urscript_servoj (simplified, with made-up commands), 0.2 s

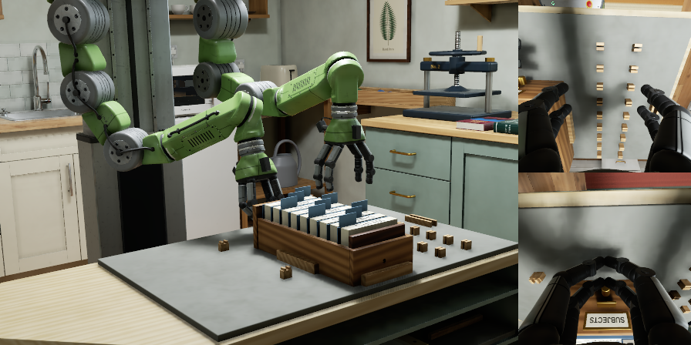R joints -41 3 19 92 124 126 83, 457 52 50, 30 0 -95, 0 100 0, 0, tips 18 -6 146, 18 7 146, -18 6 146, -18 -7 146. L joints 7 -9 70 50 124 144 26, 515 241 121, 0 0 -100, 0 100 0, 105, tips 18 61 147, 18 -60 147, -18 -60 147, -18 61 147. Torso joints 724. Base. Camera 1691 -815 446, -81 56 -19, 57 82 -3
right: servoj([-0.7183, 0.0454, 0.3337, 1.6072, 2.1562, 2.1911, 1.4528])
right: rq_move(255)
right: set_thumb([0.018, -0.006, 0.146])
right: set_index([0.018, 0.007, 0.146])
right: set_middle([-0.018, 0.006, 0.146])
right: set_ring([-0.018, -0.007, 0.146])
left: servoj([0.1269, -0.1637, 1.2269, 0.8746, 2.1599, 2.5101, 0.4567])
left: rq_move(42)
left: set_thumb([0.018, 0.061, 0.147])
left: set_index([0.018, -0.060, 0.147])
left: set_middle([-0.018, -0.060, 0.147])
left: set_ring([-0.018, 0.061, 0.147])
set_torso([0.724])
set_base([0.000, 0.000, 0.0000])

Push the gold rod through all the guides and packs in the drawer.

right: servoj([-0.7003, -0.0203, 0.4412, 1.6426, 2.0516, 2.4062, 1.2862])
right: rq_move(249)
right: set_thumb([0.018, -0.014, 0.147])
right: set_index([0.018, 0.013, 0.146])
right: set_middle([-0.018, 0.012, 0.146])
right: set_ring([-0.018, -0.013, 0.146])
left: servoj([0.1483, -0.1629, 1.2406, 0.8636, 2.1539, 2.5176, 0.4298])
left: set_index([0.018, -0.061, 0.147])
left: set_ring([-0.018, 0.060, 0.147])
set_base([0.000, 0.000, 0.0006])
